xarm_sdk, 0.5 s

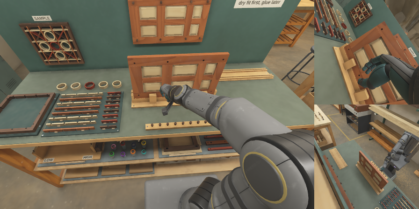R 488 68 1014, 34 -8 -94, 87 40 28, 23, tips 13 22 104, 20 57 105, 5 57 105. Base. Head -5 48. Camera 17 152 1493, 67 -6 -74, -9 -100 0
arm.set_servo_cartesian([488.3, 68.3, 1014.3, 163.3, 11.8, 111.2])
arm.set_gripper_position(238)
arm.move_thumb(12.9, 22.2, 104.3)
arm.move_index(19.8, 57.1, 104.9)
arm.move_middle(5.1, 57.5, 104.7)
base.move(0.0, 0.0, 0.0)
head.move(-5.0, 48.1)

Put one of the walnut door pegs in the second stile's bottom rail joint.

arm.set_servo_cartesian([435.1, 98.2, 933.7, 179.4, 0.8, 146.7])
arm.set_gripper_position(246)
arm.move_thumb(13.0, 21.2, 104.5)
arm.move_index(19.7, 56.5, 104.3)
arm.move_middle(5.0, 57.3, 105.6)
base.move(-0.1, 0.2, 0.0)
head.move(-5.1, 48.1)
